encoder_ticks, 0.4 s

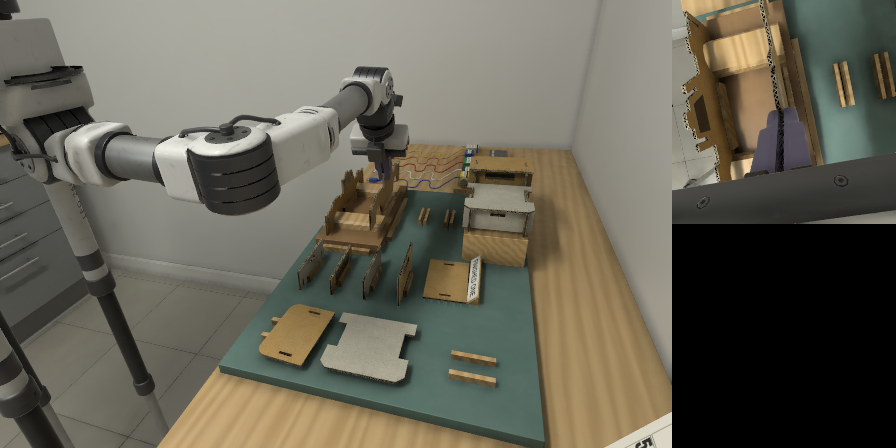R joints 38 90 -85 100 -87 69 -6, 783 193 138, 16 39 -90, 92 -39 0, 3. Torso joints 650. Base. Camera 642 -668 481, 3 88 -47, 100 -6 -7
2481,3068,1076,3182,1059,2838,1979,3,650,0,0,2048

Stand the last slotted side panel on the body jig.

2482,3049,1051,3184,1036,2817,1977,0,650,0,0,2048
